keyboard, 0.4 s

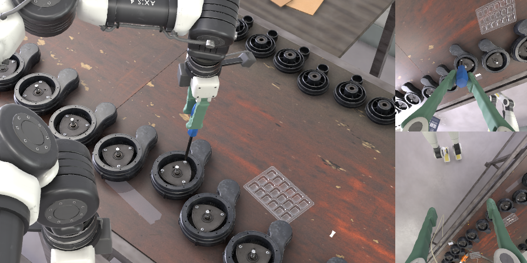R -129 836 417, 0 100 0, -12 0 99, 124. L 23 1032 911, -10 99 7, 16 8 -98, 23. Camera 1241, 2 77 64, 100 -3 0

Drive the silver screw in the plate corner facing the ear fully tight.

L> s1 i4 q41 l3 x23
